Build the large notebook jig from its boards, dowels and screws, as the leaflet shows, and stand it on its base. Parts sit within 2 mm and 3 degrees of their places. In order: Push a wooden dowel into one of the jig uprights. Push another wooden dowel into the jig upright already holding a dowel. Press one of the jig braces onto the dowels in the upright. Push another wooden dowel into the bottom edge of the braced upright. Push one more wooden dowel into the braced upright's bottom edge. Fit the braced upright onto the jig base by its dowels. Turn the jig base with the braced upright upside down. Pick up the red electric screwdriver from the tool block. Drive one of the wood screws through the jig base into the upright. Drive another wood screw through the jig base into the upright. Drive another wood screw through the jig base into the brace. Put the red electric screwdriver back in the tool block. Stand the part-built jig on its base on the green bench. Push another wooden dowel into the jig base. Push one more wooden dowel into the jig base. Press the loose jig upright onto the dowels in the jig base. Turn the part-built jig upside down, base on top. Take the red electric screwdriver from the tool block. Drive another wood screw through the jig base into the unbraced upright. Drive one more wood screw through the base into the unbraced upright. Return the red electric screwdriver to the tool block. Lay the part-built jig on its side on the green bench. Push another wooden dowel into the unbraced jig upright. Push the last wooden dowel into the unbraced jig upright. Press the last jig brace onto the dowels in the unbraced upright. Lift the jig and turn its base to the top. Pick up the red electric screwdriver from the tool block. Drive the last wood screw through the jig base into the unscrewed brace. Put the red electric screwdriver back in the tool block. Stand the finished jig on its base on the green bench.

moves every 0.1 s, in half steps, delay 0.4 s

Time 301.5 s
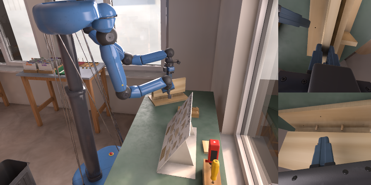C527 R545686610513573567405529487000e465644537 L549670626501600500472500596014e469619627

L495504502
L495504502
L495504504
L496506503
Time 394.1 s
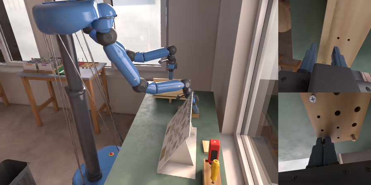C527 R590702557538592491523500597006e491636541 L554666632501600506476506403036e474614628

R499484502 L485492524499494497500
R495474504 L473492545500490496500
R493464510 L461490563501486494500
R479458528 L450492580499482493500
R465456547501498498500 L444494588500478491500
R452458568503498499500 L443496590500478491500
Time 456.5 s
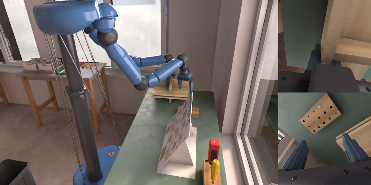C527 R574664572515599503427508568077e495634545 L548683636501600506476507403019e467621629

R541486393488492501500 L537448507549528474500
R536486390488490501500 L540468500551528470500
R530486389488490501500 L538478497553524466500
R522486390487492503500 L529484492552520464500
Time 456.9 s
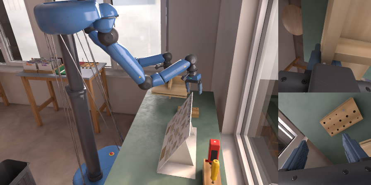C527 R585662552516599497423514563077e503630539 L551671640513593534465536414019e462625623

R519486388489492503500 L521488490551520461500
R511486386489492503500 L512494490549522457500
R506484386489492503500 L505500491547526457500
R502484386490492506500 L499510493541534460500
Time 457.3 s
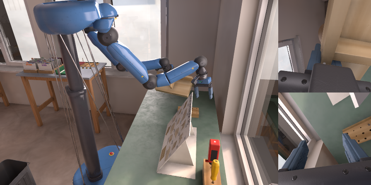C527 R594659528515598490419518555077e509626531 L559667641540566563463575445019e455630618

R496486385490490506500 L495518497532538464500
R491486385490490506500 L493526501523536473500
R486486387490492506500 L493526501514530480500
R479486386491492509500 L493522501506518488500
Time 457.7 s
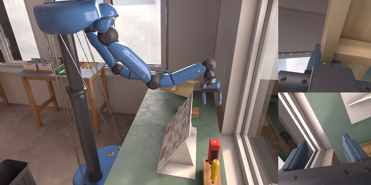C527 R597657503512598483415519549077e514621522 L562668640567524570484597483019e445636618

R475488386493492510500 L496514498
R471486386493492510500 L498504499501500494500
R464486390493492510500 L498502499
R461488392493492510500
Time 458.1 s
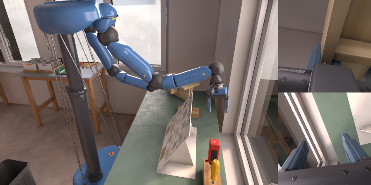C527 R595654478508597477410517541077e516616511 L560676640585502552498600499019e440638622

R459488396493492510500
R453488398495492511500
R450488400496492512500
R450490409496492512500
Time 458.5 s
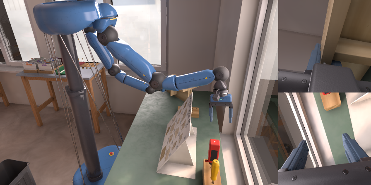C527 R588651452502596472407511534077e517611500 L560678639586500551500600500019e442638621

R455490421497492510500
R466492444496496507500
R477494466497498505500
R489498486
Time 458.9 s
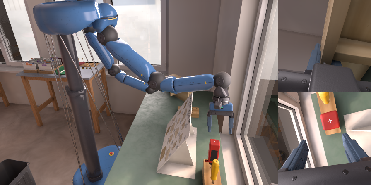C527 R578649430495595469404504528077e515607490 L560678639586501551500600500019e442638621

R497498496
hold
hold
hold
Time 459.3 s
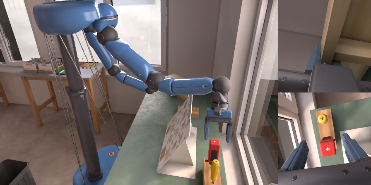C527 R571648418491594467403500525077e513605485 L560678639586501551500600500019e442638621

hold
R501506503
R501514503498500499500
R501524503
R501530503498500499500
R501532503
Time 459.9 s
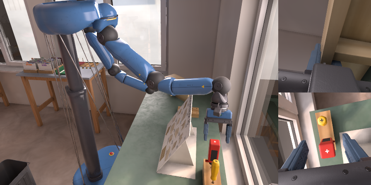C527 R571648419491594467403500525077e513605485 L560678639586501551500600500019e442638621

R500532500
R500532500
R500532500
R500532500
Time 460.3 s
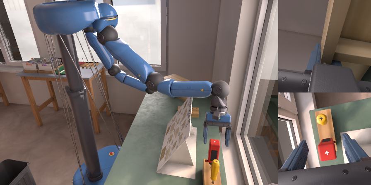C527 R572655419492594466403501525077e512607487 L560678639586501551500600500019e442638621

R500530500
R500530500
R500530500
R500530500
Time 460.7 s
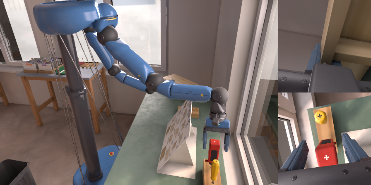C527 R572662419492594466403501525077e512607487 L560678639586501551500600500019e442638621

R500530500
R500522500
R500514500
R500506500
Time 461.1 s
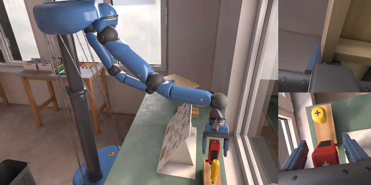C527 R572669419492594466403501525077e513607487 L560678639586501551500600500019e442638621

hold
R500500500500500500460
R500500500500500500460
R500498500500500500460
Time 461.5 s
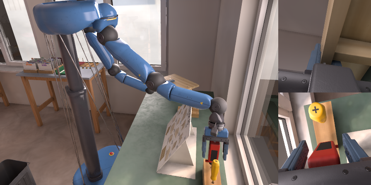C527 R572673419492594466403501525077e513606486 L560678639586501551500600500019e442638621

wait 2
R499500502500500500460
R500500500500500500460
R500500500500500500490
R500500500500500500490
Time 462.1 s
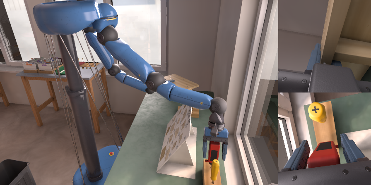C527 R572673419492594466403501525055e513606486 L560678639586501551500600500019e442638621

R500500500500500500490
hold
hold
hold
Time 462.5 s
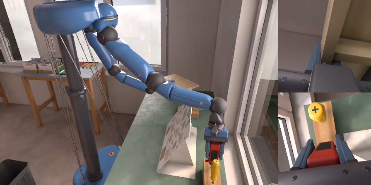C527 R572673419492594466403501525046e513606486 L560678639586500551500600500019e442638621

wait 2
R500490500
R500478500
R500458500
R499442502
R500432504
R504432509500498500500
R518444527500490500500
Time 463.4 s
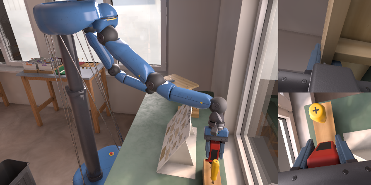C527 R572670419492594466403501525046e512607487 L560678639586500551500600500019e441638621

R530458547502484501500
R541474570502478501500
R549488588502472501500
R552496601502468501500
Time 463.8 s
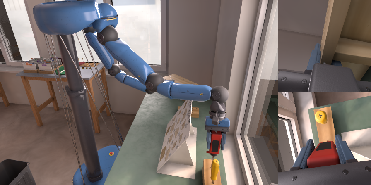C527 R573656421493594465403501523046e512608488 L560678639586500551500600500019e442638621

R548496603503466499500
R542498607503466499500
R537498609503468499500
R531498610500466500500
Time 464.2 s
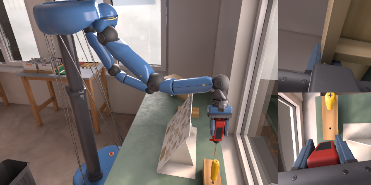C527 R582652437499594466400500504046e515612498 L560678639586500551500600500019e442638621

R527496610500466500500
R521496612502466501500
R516496614502464501500
R509498615502464501500
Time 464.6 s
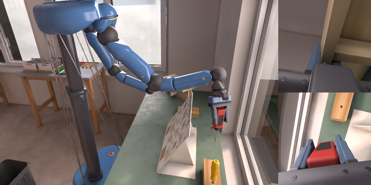C527 R591651461508594468402501478046e514618509 L560678639586500551500600500019e442638621

R503498614503466499500
R496498613503464499500
R492496613500464500500
R486496612500464500500
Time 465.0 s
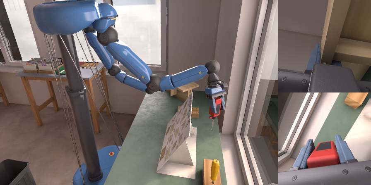C527 R595651487516594471412500452046e512623520 L560678639586500551500600500019e442638621

R480498613500462500500
R472498612500462500500
R469496610500462500500
R461496608500460500500
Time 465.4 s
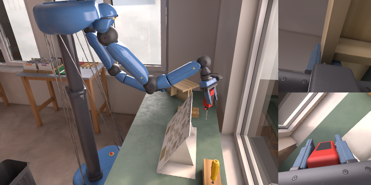C527 R594651512524594477429501430046e506628530 L560678639586500551500600500019e442638621

R455498605500460500500
R452500599500462500500
R453502588500466500500
R461510568500472500500
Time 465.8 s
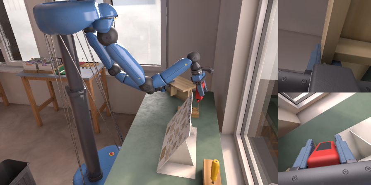C527 R588651537530594484452500412046e499633538 L560678639586500551500600500019e442638621

R470516545500480500500
R484516523502490501500
R495514509502496501500
R499508502
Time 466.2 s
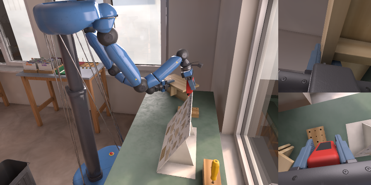C527 R577651557534594493479500402046e490637542 L560678639586500551500600500019e442638621

hold
hold
hold
R500502500
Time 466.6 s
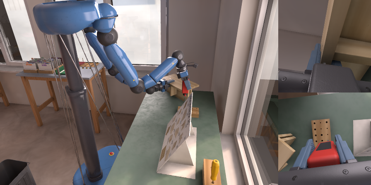C527 R574655562534594496486500401046e487638542 L560678639586500551500600500019e442638621

R497510501
R497520501
R497526501
R497524501498502499500
R497522501
